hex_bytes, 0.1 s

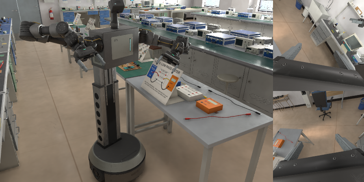R -229 379 1156, 63 57 -52, -67 6 -74, 110. L 192 483 1445, -53 44 -72, -83 -43 35, 110. Base. Camera 838, 0 42 91, 100 1 0

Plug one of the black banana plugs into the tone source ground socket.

800800800800800800000800800800800800800000976800800
